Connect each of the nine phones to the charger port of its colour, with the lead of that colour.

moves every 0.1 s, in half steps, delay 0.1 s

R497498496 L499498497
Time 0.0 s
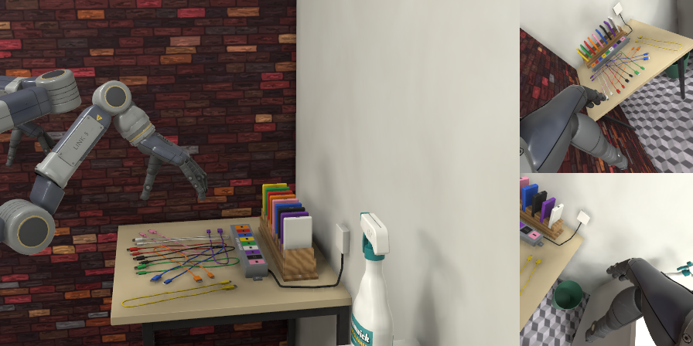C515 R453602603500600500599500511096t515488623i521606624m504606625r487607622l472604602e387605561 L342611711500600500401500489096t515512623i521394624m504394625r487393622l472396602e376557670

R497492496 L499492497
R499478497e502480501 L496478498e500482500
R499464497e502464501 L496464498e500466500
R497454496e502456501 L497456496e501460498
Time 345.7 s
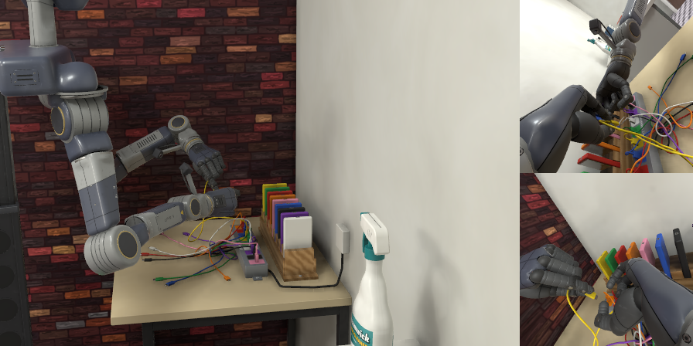C515 R469641719484535592597486522018t517523607i517569608m506544567r490542558l478541552e420631595 L466635728547585477475538589000t514460625i516444626m507456567r490460559l479460553e376637743

R505502494489500510500t501485515m500500504r500498504l501499504 L520492509541474475500r499499499
R509502495485500513500t502491508 L527492508549470472500
R508504497483500512500t500497503m500500502r500500502l500501503 L531492508552470474500m500499498r500499499l500499499
R509506500485500513500t499499501r500500502l500500502 L536490513553472481500
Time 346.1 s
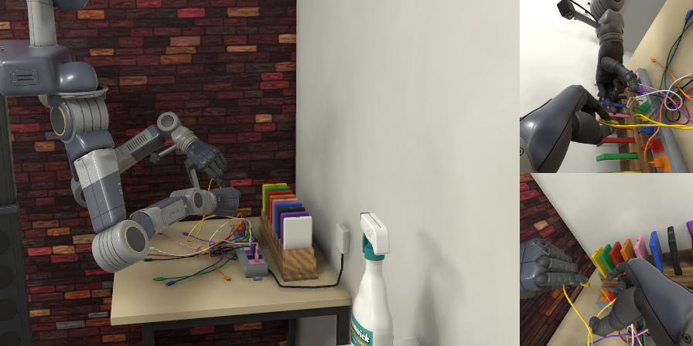C515 R471642717481542589597495523049t517503624i515592625m506543573r490539563l479539558e426628593 L471633731562578510464517592000t514460625i516444626m507456564r490459557l479459552e372639737

R509506504485500513500t500499500e535488510 L541488517554474490500
R508506506483500512500t499499500r500501502e535488515 L546486520550474506500r499499499
R507506508483500512500e539486516 L551486524545474522500e600464559
R509506509483502512500e541484520 L553482532534476536500
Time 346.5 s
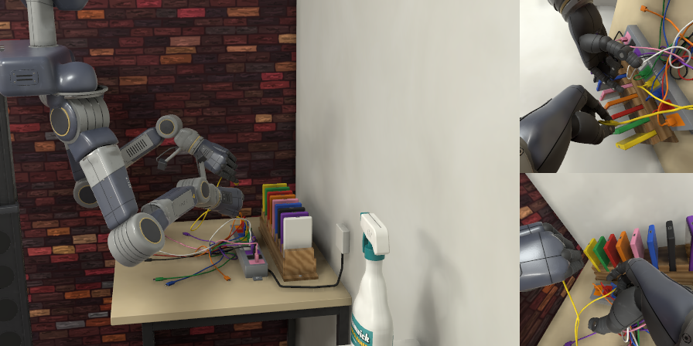C515 R473644718477550583597507523050t516502624i515591626m506543574r490539565l479539560e434625595 L480631736560562550447485583000t514460625i516444626m507455562r490458556l478458551e377638739

R508506511484502510500 L553480537521480550500
R506502512482500509500 L551476542500490551500
R504500511482500509500 L546474547481500544500
R503500512482500509500 L537478547464514525500
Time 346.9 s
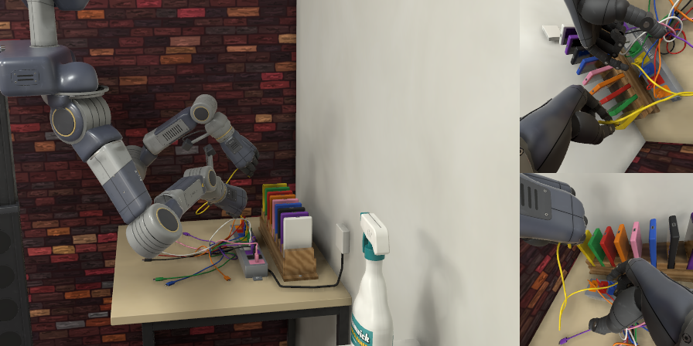C515 R475645720472558577596518521050t515502625i515591626m506543574r490540566l479539560e443621599 L491627744531568566447455571000t514460624i516444626m507455562r489458556l478458551e405622750

R502500514481498507500 L529486545452526504500
R500498513481498507500 L528498544447532486500
R501498512481498507500 L529506541449532478500
R503498508484498506500 L534516532461526479500
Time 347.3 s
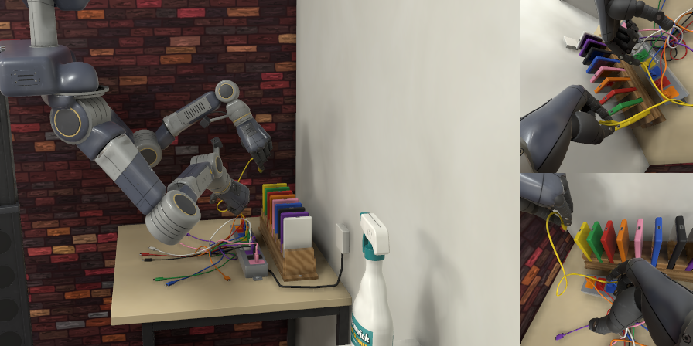C515 R476646722468566568595527518050t515502625i515591626m506543574r490540566l479539560e452615605 L499625753534587536464477590000t514460624i516444626m507455562r489458556l478458551e412613756

R500498504488498503500 L539520521477516487500
R500498500493500501500 L529522509492506494500
R498498499497500501500 L511520501
L499512497501500498500
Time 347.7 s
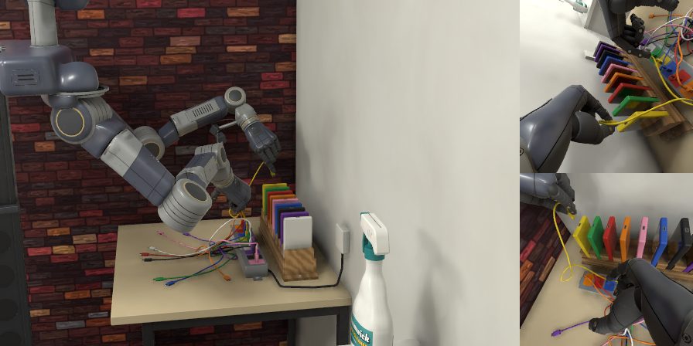C515 R476646723465571561593532516050t515502625i515591626m506543574r490540566l479539560e457611610 L508630757546588513475499597000t514460624i516444626m507455562r489458556l478458551e413610757

R496498498
hold
hold
hold
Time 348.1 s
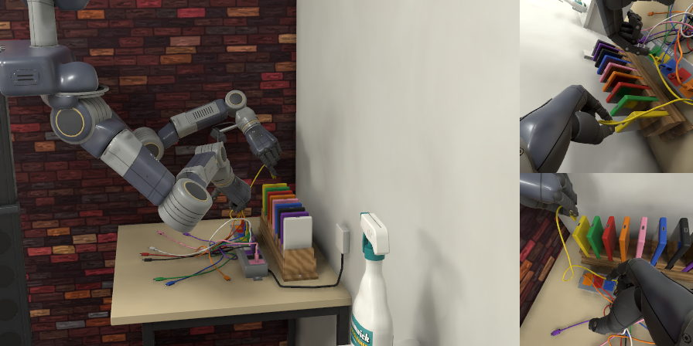C515 R476646723465571561593532516050t515502625i515591626m506543574r490540566l479539560e458611610 L508631757546588513475499597000t514460624i516444626m507455562r489458556l478458551e412611757

L496500498
hold
R497498496
hold
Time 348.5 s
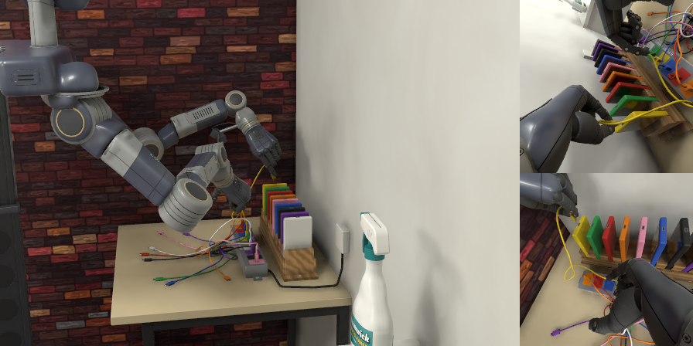C515 R476646723465571561593532516050t515502625i515591626m506543574r490540566l479539560e457611610 L508631757546588513475499597000t514460624i516444626m507455562r489458556l478458551e412611757

hold
hold
L498498499497500501500
L500504500494500504500
